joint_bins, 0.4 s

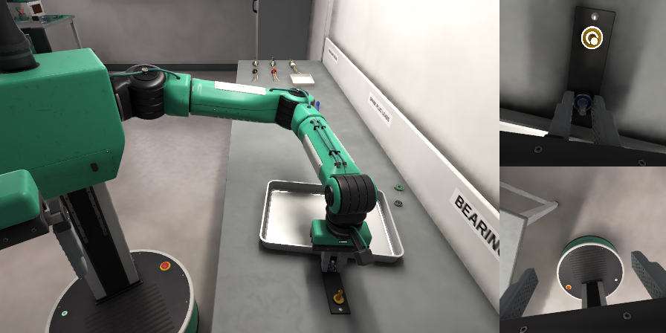R joints 102 18 -73 87 -79 111 -108, 577 -35 312, 0 0 -100, 0 -100 0, 110. L joints 70 63 -72 91 81 -91 -8, 602 453 29, -1 0 -100, -57 -82 0, 21. Torso joints 592. Base. Camera 858 73 592, -69 44 -57, 54 84 0

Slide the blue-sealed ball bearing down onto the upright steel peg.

128 128 128 128 128 128 128 255 125 128 127 128 127 131 128 0 128 128 128 128
